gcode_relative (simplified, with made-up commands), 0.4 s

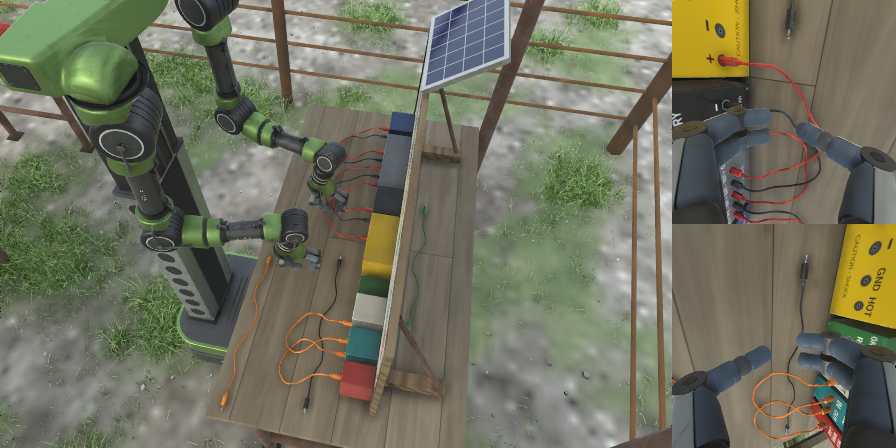R 394 -135 958, 38 9 -92, 91 15 39, 24, tips 0 -21 130, 12 20 130, -12 20 130. L 430 90 958, 36 -10 -93, -93 -2 -36, 24, tips 0 21 130, 12 -20 130, -12 -20 131. Base. Camera 621 -811 2248, -11 55 -83, 98 21 0

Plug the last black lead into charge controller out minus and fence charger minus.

T1 G91 G1 X0.1 Y-0.9 Z-0.2 A0.0 B0.0 C0.0 S24.8
T2 G91 G1 X0.5 Y-1.5 Z-0.5 A0.0 B0.0 C0.0 S23.8
M100 (base) 14.1 -95.5 0.7
